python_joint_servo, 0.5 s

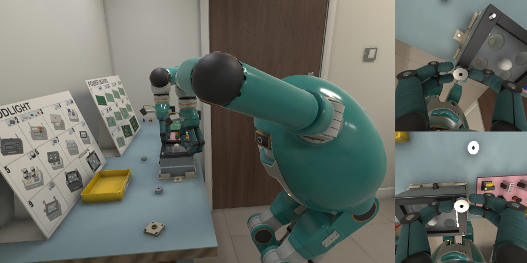R joints 133 53 -81 96 -74 90 -18, 512 -59 89, 0 0 -100, 0 -100 0, 25, tips 0 -22 129, 12 20 130, -12 21 130. L joints 137 60 -83 117 -69 85 20, 421 70 89, 0 0 -100, 41 -91 0, 25, tips 0 22 130, 12 -20 131, -12 -20 131. Torso joints 317. Base. Camera 437 776 365, -6 -96 -28, -100 7 -3
right.servo_j([2.315, 0.924, -1.419, 1.683, -1.290, 1.576, -0.306])
right.gripper.move(0.025)
right.move_thumb(0.000, -0.022, 0.129)
right.move_index(0.012, 0.020, 0.130)
right.move_middle(-0.012, 0.021, 0.130)
left.servo_j([2.395, 1.044, -1.455, 2.043, -1.212, 1.492, 0.355])
left.gripper.move(0.025)
left.move_thumb(0.000, 0.022, 0.130)
left.move_index(0.012, -0.020, 0.131)
left.move_middle(-0.012, -0.020, 0.131)
torso.move(0.317)
base.move(0.000, 0.000, 0.000)

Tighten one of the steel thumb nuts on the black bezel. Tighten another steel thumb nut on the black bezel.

right.servo_j([2.250, 0.916, -1.325, 1.684, -1.334, 1.633, -1.442])
left.servo_j([2.494, 1.053, -1.580, 2.048, -1.170, 1.408, 1.458])
left.move_index(0.012, -0.021, 0.131)
left.move_middle(-0.012, -0.019, 0.131)
